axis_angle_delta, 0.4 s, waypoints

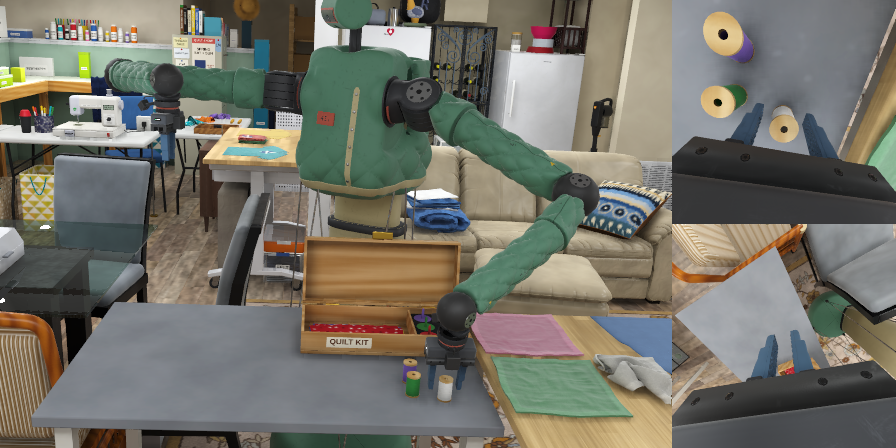R 556 -335 473, 0 0 -100, -98 -21 0, 20. L 630 529 38, -19 -9 -98, -46 89 0, 56. Base. Camera 2055 880 836, -87 -40 -28, -43 90 5

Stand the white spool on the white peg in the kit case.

right position: 0.0 0.0 0.0
left position: 0.6 0.3 0.0; rotation: 0.47 -0.79 -0.40 0.1
base: 0.0 0.0 0.0
